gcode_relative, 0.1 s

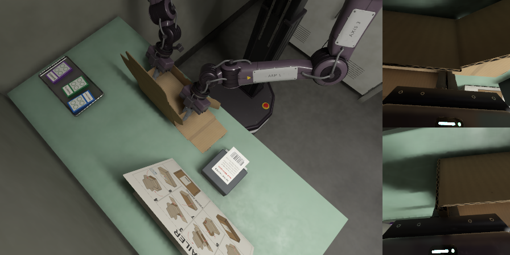R 495 -181 26, 54 -3 -84, 5 100 0, 9. L 520 43 26, 56 -1 -83, 2 100 0, 2. Base. Camera 760 314 902, -24 -24 -94, -72 70 1

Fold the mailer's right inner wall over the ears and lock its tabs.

T1 G91 G1 X0.3 Y0.8 Z3.5 A0.1 B0.1 C0.0 S0.0
T2 G91 G1 X1.6 Y0.4 Z1.5 A0.0 B0.0 C0.0 S22.0
